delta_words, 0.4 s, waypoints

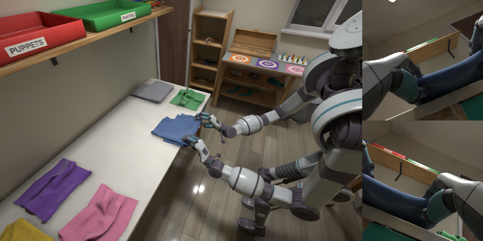R 139 806 868, -96 19 21, -17 -98 9, 3, tips 22 48 152, 27 72 154, 5 71 154. L 61 813 694, -78 20 59, 19 98 -8, 2, tips 23 -49 151, 30 -73 154, 6 -72 154. Base. Camera 1649, 3 68 73, 100 -4 0

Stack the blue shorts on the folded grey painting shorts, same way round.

R left 12 up 60 away 6 tipnear 2 tipright 4 close 3t504533485i502476490m501489495 L left 14 up 60 away 5 tipnear 2 tipright 4 close 2t503469486i499524490m501512495 B500500500
